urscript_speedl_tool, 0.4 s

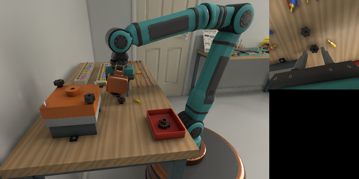R -62 300 557, 0 100 0, 99 0 12, 46. Camera 349, 0 45 89, 100 1 0

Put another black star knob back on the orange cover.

speedl(in_tool([-0.001, 0.001, 0.041, 0.00, 0.00, 0.00]), a=5)
rq_move(149)
